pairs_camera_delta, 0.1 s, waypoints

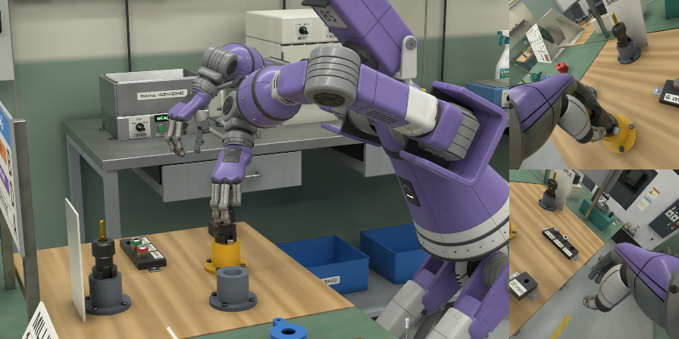R -155 -49 2005, 1 97 25, -80 16 -58, 31, tips 15 24 124, 24 70 125, 7 70 125, -10 40 66. L -59 91 1723, 1 97 25, 21 -25 95, 34, tips 15 -22 124, 24 -72 125, 6 -71 125, -10 -41 63. Base. Camera 636, -1 -97 -25

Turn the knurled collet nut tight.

R: position x=+0 y=+0 z=+0 rotation rx=+0.1 ry=+0.0 rz=+0.0 grip=+1 thumb thumb_x=+0 thumb_y=+0 thumb_z=+0 index index_x=+0 index_y=+0 index_z=+0 middle middle_x=+0 middle_y=+1 middle_z=+0 ring ring_x=+0 ring_y=+0 ring_z=+0 | L: position x=+0 y=+0 z=+0 rotation rx=+0.9 ry=+50.5 rz=+12.7 grip=-14 thumb thumb_x=+0 thumb_y=-17 thumb_z=-4 index index_x=-1 index_y=+9 index_z=-2 middle middle_x=+0 middle_y=+8 middle_z=-2 ring ring_x=+0 ring_y=-1 ring_z=-5 | base forward=+0 left=+0 turn_left=+0.0
